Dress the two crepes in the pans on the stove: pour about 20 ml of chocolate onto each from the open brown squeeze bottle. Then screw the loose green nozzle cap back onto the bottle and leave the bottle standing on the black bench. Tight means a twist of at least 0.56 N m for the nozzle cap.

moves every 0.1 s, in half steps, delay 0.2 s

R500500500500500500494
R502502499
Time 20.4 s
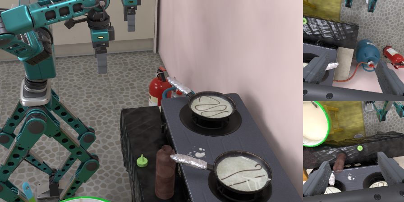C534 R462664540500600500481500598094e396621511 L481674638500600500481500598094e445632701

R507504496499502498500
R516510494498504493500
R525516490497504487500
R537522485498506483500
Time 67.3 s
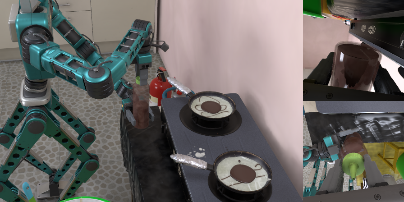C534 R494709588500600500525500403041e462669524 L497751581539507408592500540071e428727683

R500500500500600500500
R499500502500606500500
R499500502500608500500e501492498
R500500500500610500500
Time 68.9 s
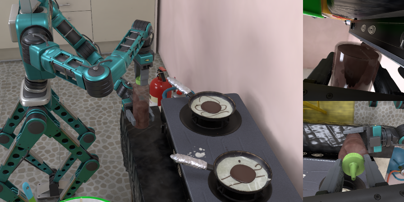C534 R494709588500600500477500597041e462669524 L497751581539507408592501540071e428727684

R500500500501608498500
R500500500500608500500
R500500500500606500500
R500500500501592498500
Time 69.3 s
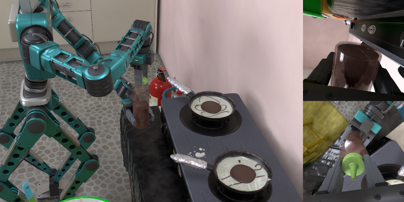C534 R494709588499600500555501583041e462668524 L497751581539507408592500540071e428727683

R500500500501570498500
R502500501501542498500
hold
hold
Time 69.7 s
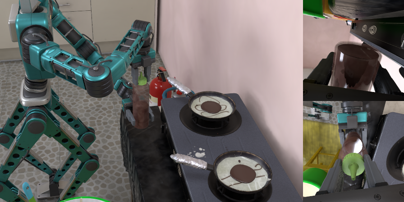C534 R494710588500600500589500546041e462669524 L497751581537507408593500537071e429726684

hold
L502498501500494500521
hold
hold
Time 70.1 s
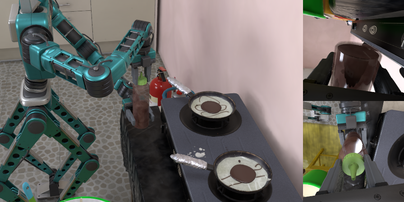C534 R494709588500600500589500546041e462669524 L497751581537507407593500537071e429726684

hold
L499504502
hold
R501496496 L499502504
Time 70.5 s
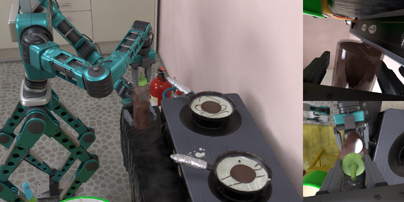C534 R494710588500600500590500543041e462669523 L497751581539507408592500539092e428726684

R503496488e494488490 L496498509
R510498476e489492487 L491496520
R516500463 L486490531
R521512452 L483488543
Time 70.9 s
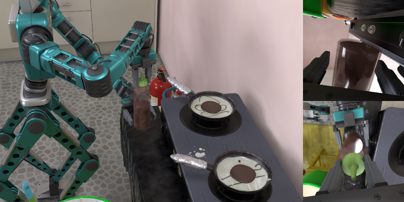C534 R496710584500600500590500544041e461668522 L496750584540507408592500540092e427727687

R526528449 L479486550
R527544451 L479486550
R523558458 L482488547
R519562468500500500500 L484490537
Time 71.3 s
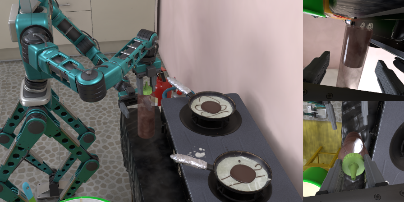C534 R501716575500600500590500544041e456670517 L492748593540507409592500540092e425726699

R517556475 L490492524
R512542485 L495496511
R506530491 L497498503
R501516496
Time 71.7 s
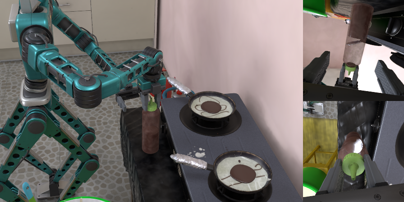C534 R504729569500600500590500544041e454674515 L489746599540507408592500540092e423726706

R500508500
hold
R500500500
hold
